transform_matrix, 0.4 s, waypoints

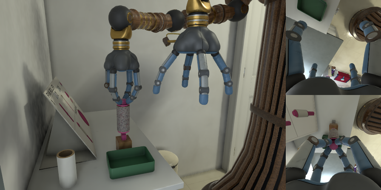R 744 260 218, 0 0 -100, -90 44 0, 23, tips 0 -19 177, 20 0 177, 1 24 177, -22 0 177. L 522 389 280, 1 0 -100, -5 -100 0, 195, tips 0 110 179, 110 0 179, 0 -110 179, -110 0 179. Camera 698 944 394, -4 -97 -23, -100 4 0
right matrix: -0.439 -0.899 0.001 0.744 -0.899 0.439 -0.005 0.260 0.004 -0.003 -1.000 0.218; gripper: 0.023; thumb: 0.000 -0.019 0.177; index: 0.020 0.000 0.177; middle: 0.001 0.024 0.177; ring: -0.022 0.000 0.177
left matrix: 0.999 -0.051 0.007 0.522 -0.051 -0.999 -0.003 0.389 0.007 0.002 -1.000 0.280; gripper: 0.195; thumb: 0.000 0.110 0.179; index: 0.110 0.000 0.179; middle: 0.000 -0.110 0.179; ring: -0.110 0.000 0.179

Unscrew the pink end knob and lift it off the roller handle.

right matrix: 0.302 -0.953 0.002 0.742 -0.953 -0.302 0.001 0.260 0.000 -0.002 -1.000 0.219; gripper: 0.008; thumb: 0.000 -0.007 0.171; index: 0.005 -0.001 0.168; middle: 0.001 0.006 0.167; ring: -0.006 0.002 0.168
left matrix: 0.999 -0.051 0.007 0.521 -0.051 -0.999 -0.003 0.390 0.007 0.002 -1.000 0.279
